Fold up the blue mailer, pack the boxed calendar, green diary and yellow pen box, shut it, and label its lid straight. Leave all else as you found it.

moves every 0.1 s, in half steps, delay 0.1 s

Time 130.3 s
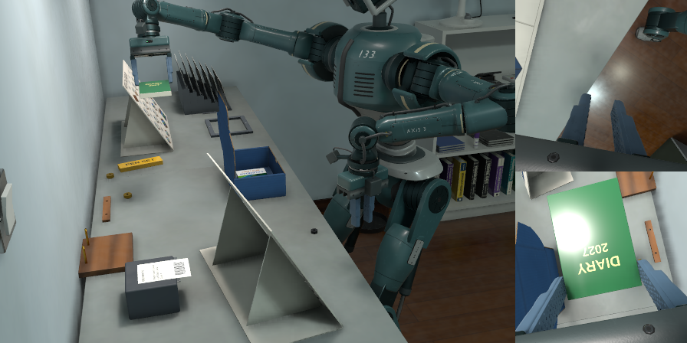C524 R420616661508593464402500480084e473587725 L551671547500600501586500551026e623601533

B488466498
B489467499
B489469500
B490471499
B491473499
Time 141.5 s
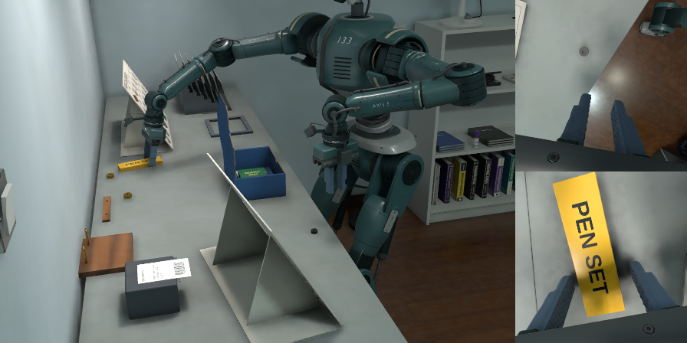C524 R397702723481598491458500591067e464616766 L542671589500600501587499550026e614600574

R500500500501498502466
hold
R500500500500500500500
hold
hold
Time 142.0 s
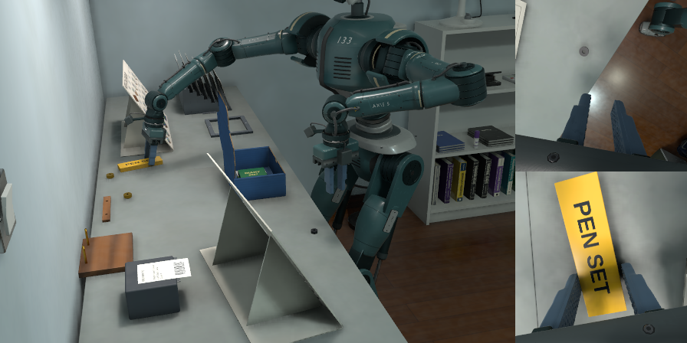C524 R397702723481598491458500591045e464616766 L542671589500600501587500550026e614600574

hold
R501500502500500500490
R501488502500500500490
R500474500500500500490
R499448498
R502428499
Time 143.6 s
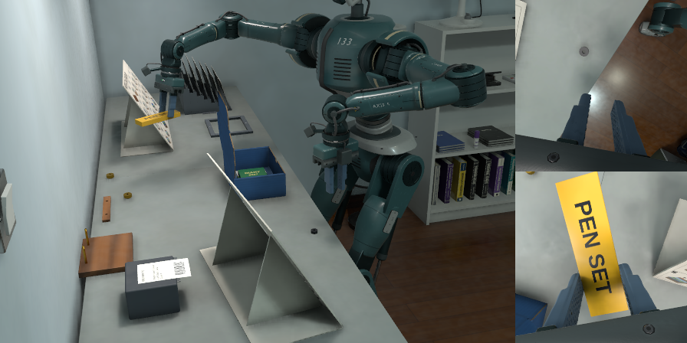C524 R418657720484598486433499574043e472596788 L542671589500600501587499550026e614600574

R577436486500468497500e518486524
R577434486500468500500e516484518
R579434488500468500500
R579436488502468499500
R573440487502470499500
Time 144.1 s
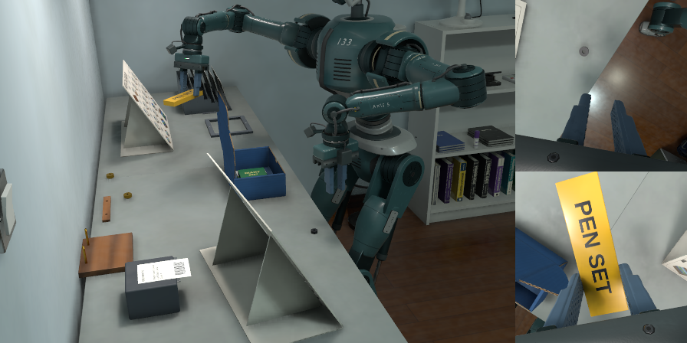C524 R440639716489598482414499551043e477592795 L542671589500600501587499550026e614601575

R566446487499472498500
R548460491499480498500
R532474496500486500500
R515486496
hold
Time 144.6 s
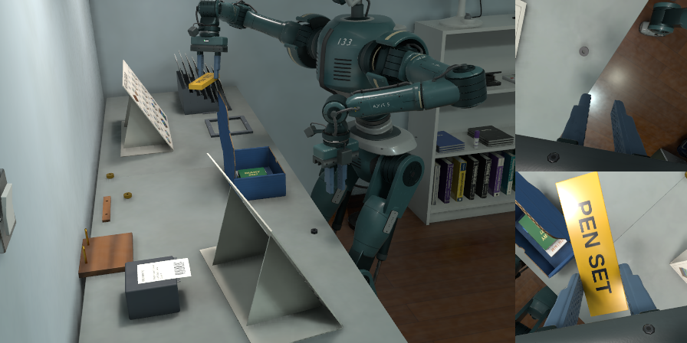C524 R455626714493598480405499531043e478589796 L542671589500600501587500550026e614601575

hold
hold
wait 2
B499501496
B494505483
B488511465
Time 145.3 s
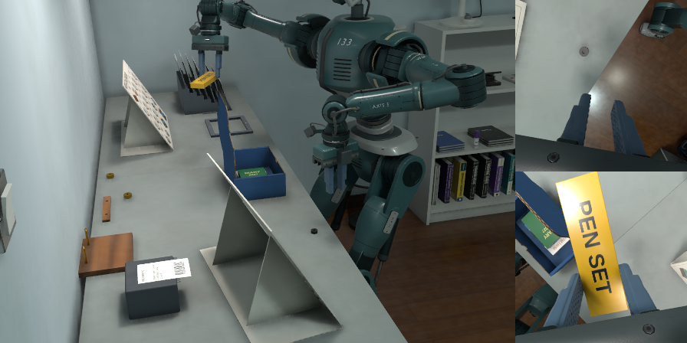C524 R455626714493598480405499530043e479589796 L541671589500600501587499550026e614601574

B484515450
R504498499500500500500 B481518441
B480519438
B481518441
B484515450
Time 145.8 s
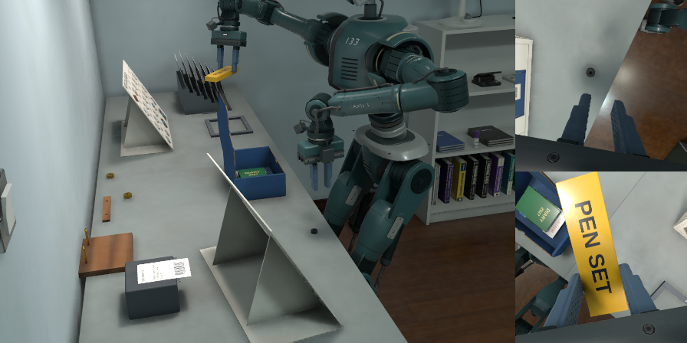C524 R471626733490598482412500548043e509589809 L532671595500600500595499533026e600601567

B488510465
B494505483
hold
hold
hold
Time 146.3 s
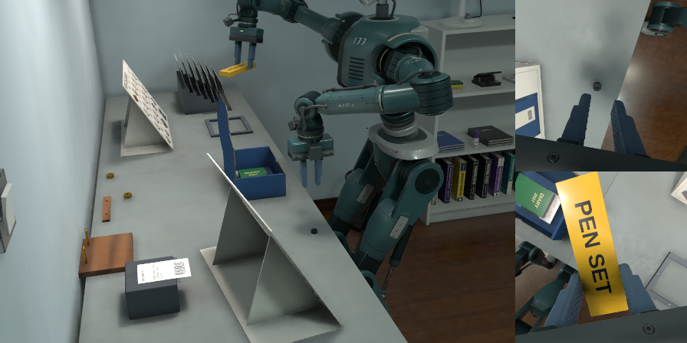C524 R482626743488598483418499557043e528589815 L527671599500600500598499522026e591601563

hold
R504508489500496500500
R505520474500490500500
R507536457500482500500
R511550441500476500500
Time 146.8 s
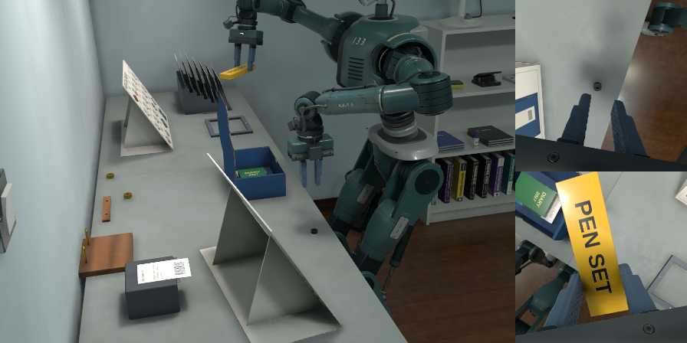C524 R482628741489598483416500554043e526589814 L527671599500600500598500522026e591601563

R514560429498472501500
R516564422498470501500
R516564422500470500500e451500449
R516564422500470500500
R516564422498468501500
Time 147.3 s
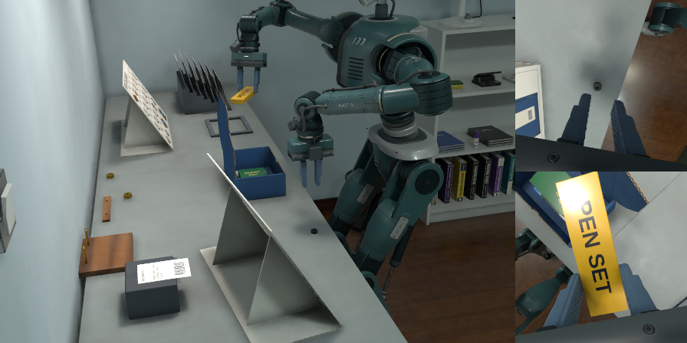C524 R486644722494598481405500530043e515590803 L527671599500600500598499522026e591601563

R516564422498468501500
R514564423498470501500
R514564423498470501500e459520430
R514564423500470500500
R511564426500470500500
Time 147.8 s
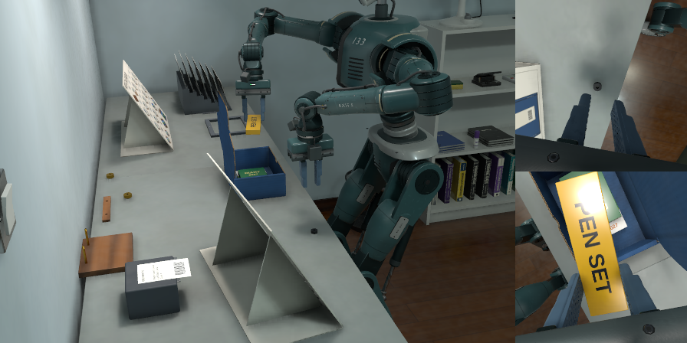C524 R491663700500598479400500500043e502595785 L527671599500600500598499522026e591601563

R501560436498476501500
R492554450498482501500
R486540468498488501500
R484526482
R489512496
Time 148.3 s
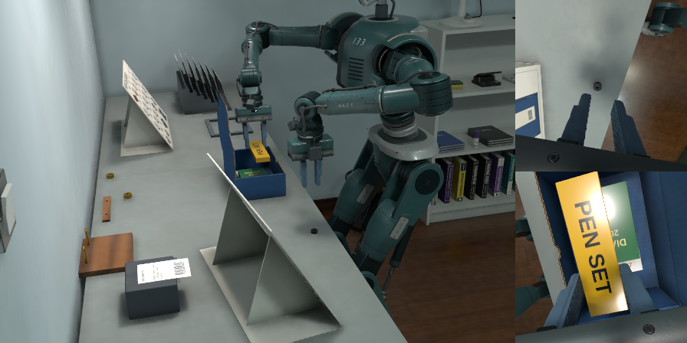C524 R491678685504598480402500479043e496604768 L527671599500600500598500522026e591601563

R497504500500500500500
hold
hold
R496516495
R492536493500502500500
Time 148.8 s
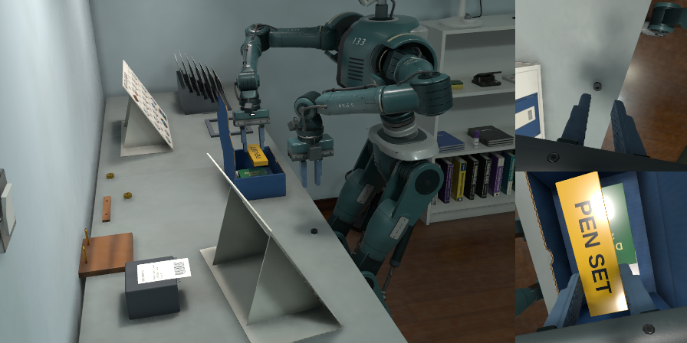C524 R489680684504598479402500479043e495605767 L527671599500600500598500522026e591601563

R492554493e498522484
R495560496500502500500
R498544497
R500526500500500500513
R500510500
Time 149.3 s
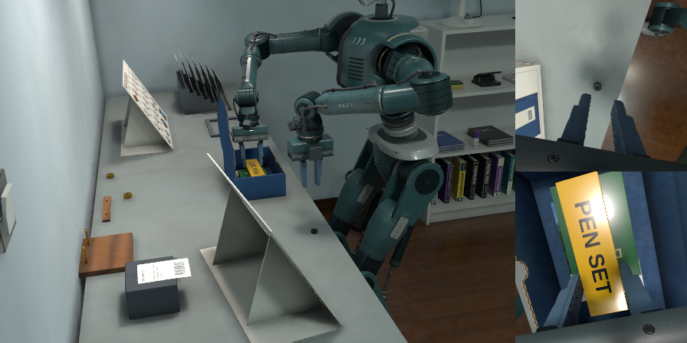C524 R488693682504598480402500480043e495611764 L527671599500600500598499522026e591601563

hold
hold
hold
hold
R500482500
R503464500
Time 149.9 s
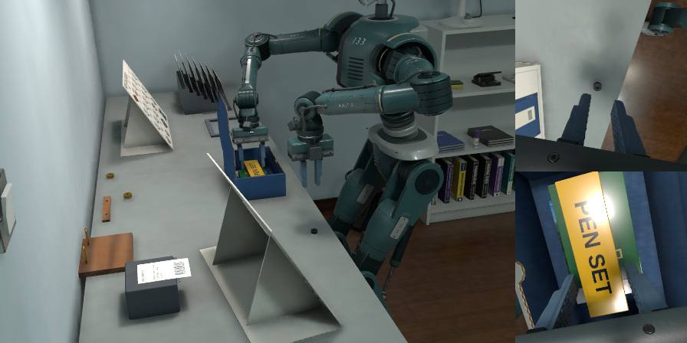C524 R488693682504598480402500480056e495612763 L527671599500600500598499522026e591601563

R511442504
R519426511 L498498501500500500474
R521422527e507450532 L493492513
R515428546502500499474 L483484528500500503500
R497436568 L471472547
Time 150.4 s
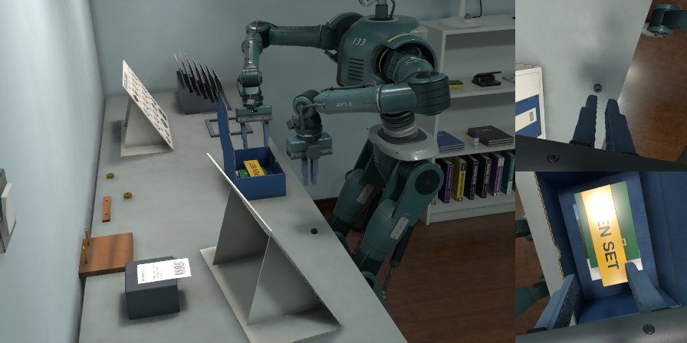C524 R492675687504598480402500480056e496603769 L525670601500600501598500522007e590601563

R479442581504500499500 L459460564498502504500
R471444587 L453454576498502504500e422458520
R471444587504500499500 L449452582499502506500
R470446586 L449452582499502506500
R463448576503500500500e533482550 L449452582499502506500
